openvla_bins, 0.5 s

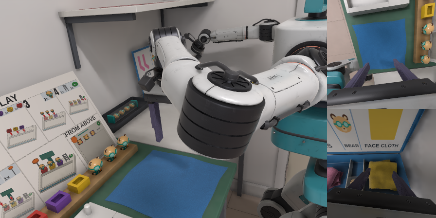R 100 -216 1444, -43 58 69, 62 -36 69, 82. L 34 81 665, 11 88 46, -89 -11 44, 90. Base. Camera 459, -8 -91 -40

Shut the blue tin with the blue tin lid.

103 86 85 135 88 126 144 128 128 128 128 128 128 179 128 128 128
